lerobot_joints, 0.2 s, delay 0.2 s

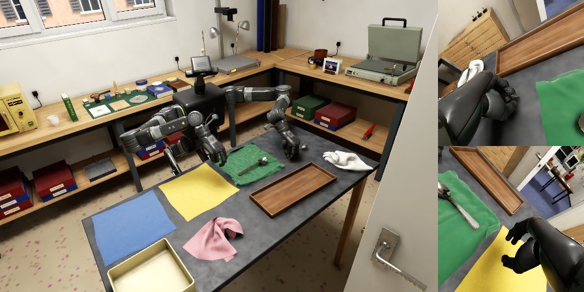R joints 112 58 -81 118 76 -81 52, 500 -207 111, 0 0 -100, 99 16 0, 30, tips 15 24 124, 24 69 125, 6 69 125, -10 40 66, -21 39 59. L joints 104 41 -91 100 56 -71 76, 614 156 22, 8 -10 -99, -99 -15 -7, 0, tips 15 -42 123, 23 -55 124, 6 -54 124, -10 -43 56, -22 -42 51. Torso joints 177. Base. Camera 1319 -738 823, -70 46 -54, 59 80 -8
{"right_j1.pos": 112.2, "right_j2.pos": 57.6, "right_j3.pos": -81.3, "right_j4.pos": 118.0, "right_j5.pos": 75.8, "right_j6.pos": -80.9, "right_j7.pos": 52.2, "right_grip.pos": 31, "right_thumb_x.pos": 14.6, "right_thumb_y.pos": 24.4, "right_thumb_z.pos": 123.9, "right_index_x.pos": 24.0, "right_index_y.pos": 69.3, "right_index_z.pos": 125.4, "right_middle_x.pos": 6.0, "right_middle_y.pos": 69.0, "right_middle_z.pos": 125.3, "right_ring_x.pos": -9.6, "right_ring_y.pos": 40.5, "right_ring_z.pos": 65.6, "right_little_x.pos": -21.2, "right_little_y.pos": 38.8, "right_little_z.pos": 59.3, "left_j1.pos": 103.7, "left_j2.pos": 41.3, "left_j3.pos": -91.4, "left_j4.pos": 100.3, "left_j5.pos": 55.8, "left_j6.pos": -71.1, "left_j7.pos": 75.9, "left_grip.pos": 0, "left_thumb_x.pos": 15.1, "left_thumb_y.pos": -42.4, "left_thumb_z.pos": 122.5, "left_index_x.pos": 22.8, "left_index_y.pos": -55.0, "left_index_z.pos": 124.5, "left_middle_x.pos": 5.7, "left_middle_y.pos": -54.3, "left_middle_z.pos": 124.4, "left_ring_x.pos": -10.5, "left_ring_y.pos": -42.9, "left_ring_z.pos": 56.2, "left_little_x.pos": -21.9, "left_little_y.pos": -41.7, "left_little_z.pos": 51.1, "t1.pos": 177.0, "forward.pos": 0.0, "left.pos": 0.0, "turn_left.pos": 0.0}

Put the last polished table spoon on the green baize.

{"right_j1.pos": 112.3, "right_j2.pos": 57.6, "right_j3.pos": -81.2, "right_j4.pos": 118.0, "right_j5.pos": 75.9, "right_j6.pos": -80.9, "right_j7.pos": 52.2, "right_grip.pos": 31, "right_thumb_x.pos": 14.6, "right_thumb_y.pos": 24.5, "right_thumb_z.pos": 123.9, "right_index_x.pos": 24.0, "right_index_y.pos": 68.9, "right_index_z.pos": 125.3, "right_middle_x.pos": 5.9, "right_middle_y.pos": 68.5, "right_middle_z.pos": 125.2, "right_ring_x.pos": -9.6, "right_ring_y.pos": 41.0, "right_ring_z.pos": 65.1, "right_little_x.pos": -21.0, "right_little_y.pos": 38.8, "right_little_z.pos": 59.4, "left_j1.pos": 106.1, "left_j2.pos": 36.2, "left_j3.pos": -91.0, "left_j4.pos": 87.8, "left_j5.pos": 72.0, "left_j6.pos": -76.0, "left_j7.pos": 64.6, "left_grip.pos": 0, "left_thumb_x.pos": 16.2, "left_thumb_y.pos": -51.0, "left_thumb_z.pos": 119.1, "left_index_x.pos": 22.5, "left_index_y.pos": -51.9, "left_index_z.pos": 122.8, "left_middle_x.pos": 5.5, "left_middle_y.pos": -48.8, "left_middle_z.pos": 121.8, "left_ring_x.pos": -10.7, "left_ring_y.pos": -43.2, "left_ring_z.pos": 55.9, "left_little_x.pos": -21.5, "left_little_y.pos": -41.7, "left_little_z.pos": 51.7, "t1.pos": 176.5, "forward.pos": 0.0, "left.pos": 0.0, "turn_left.pos": 0.0}
